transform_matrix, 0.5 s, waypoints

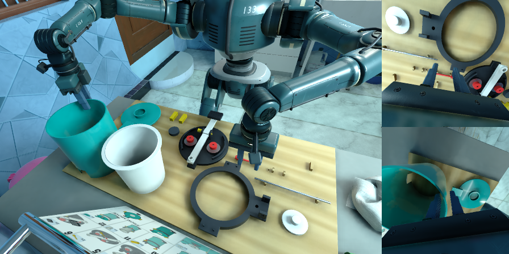R 546 -366 200, -1 0 -100, -87 -49 0, 23. L 519 184 101, 0 0 -100, -2 -100 0, 36. Base. Camera 874 213 583, -62 -36 -70, -42 90 -9
right matrix: 0.494 -0.870 -0.005 0.546 -0.870 -0.494 0.000 -0.366 -0.003 0.005 -1.000 0.200; gripper: 0.023
left matrix: 1.000 -0.022 0.001 0.519 -0.022 -1.000 0.001 0.184 0.001 -0.001 -1.000 0.101; gripper: 0.036
base: 0.000 0.000 0.000

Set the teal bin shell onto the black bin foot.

right matrix: 0.485 -0.874 -0.005 0.546 -0.874 -0.485 0.001 -0.365 -0.003 0.004 -1.000 0.194; gripper: 0.000
left matrix: 1.000 -0.015 0.001 0.519 -0.015 -1.000 -0.001 0.184 0.001 0.001 -1.000 0.101
